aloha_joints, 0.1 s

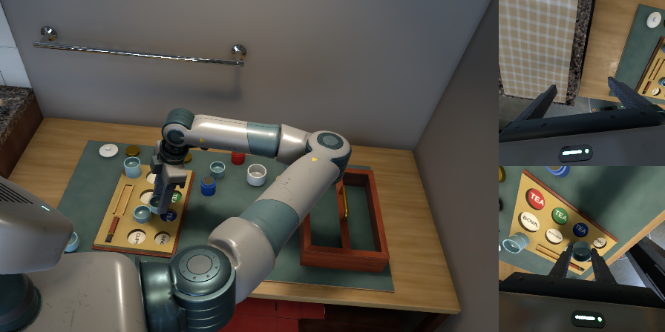R joints 80 55 -83 124 -89 79 -28, 489 -207 112, -3 25 -97, -99 -11 0, 46. L joints 99 42 -82 90 -83 104 -131, 648 274 280, 0 0 -100, 0 -100 0, 128. Torso joints 686. Base. Camera -227 -185 1015, 64 -24 -73, -27 -96 8
[1.723, 0.729, -1.429, 1.569, -1.457, 1.812, -2.279, 1.00, 1.395, 0.964, -1.456, 2.168, -1.556, 1.374, -0.490, 0.36, 0.686, 0.000, 0.000, 0.000]

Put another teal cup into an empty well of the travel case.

[1.723, 0.729, -1.429, 1.570, -1.457, 1.812, -2.279, 1.00, 1.370, 0.833, -1.474, 2.214, -1.575, 1.385, -0.545, 0.28, 0.686, 0.000, 0.000, 0.000]
